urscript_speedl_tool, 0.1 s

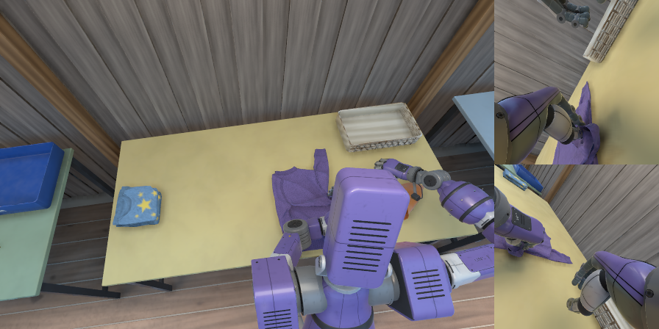R 515 1037 515, -8 96 26, -71 -24 66, 25, tips 15 27 124, 21 67 125, 4 67 125, -13 68 121. L 328 1114 460, -50 83 27, 4 33 -94, 0, tips 12 -37 125, 23 -48 125, 3 -49 127, -12 -47 121. Base. Camera 1943, -5 87 49, 100 6 0

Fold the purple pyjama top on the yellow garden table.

speedl(in_tool([-0.020, 0.000, 0.002, 0.08, 0.18, 0.21]), a=5) # right
rq_move(188) # right
set_thumb([0.000, 0.000, 0.000]) # right
set_index([0.000, 0.000, 0.000]) # right
set_middle([0.000, 0.000, 0.000]) # right
set_ring([0.000, 0.000, 0.000]) # right
speedl(in_tool([0.029, 0.011, 0.015, 0.21, -0.36, 0.21]), a=5) # left
rq_move(255) # left
set_thumb([0.000, 0.000, 0.000]) # left
set_index([0.000, 0.000, 0.000]) # left
set_middle([0.000, 0.000, 0.000]) # left
set_ring([0.000, 0.000, 0.000]) # left
set_base([0.000, 0.000, 0.00])
